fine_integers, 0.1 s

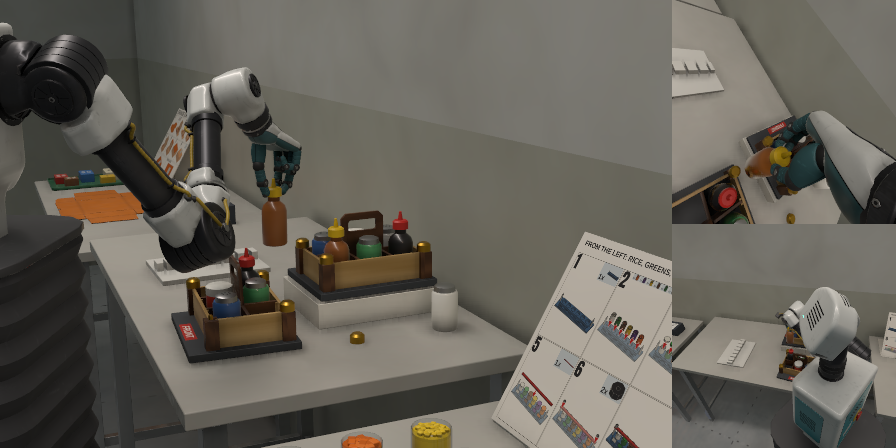R 490 -380 1102, 0 0 -100, 87 -50 0, 23, tips 15 25 124, 24 62 126, 6 64 125, -9 40 60, -20 37 58. Base. Camera -1220 -714 1431, 97 12 -23, 12 -99 -2
48988,-37984,110243,-27175,-15754,-2,2301,1522,2526,12402,2399,6248,12551,568,6406,12531,-943,4024,5978,-1970,3702,5772,0,0,0

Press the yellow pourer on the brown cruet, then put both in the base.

48914,-37960,110350,-27183,-15760,-3,813,1629,4009,12030,2296,5636,12332,547,5691,12236,-956,4033,5915,-1919,3764,5732,-1327,-612,0
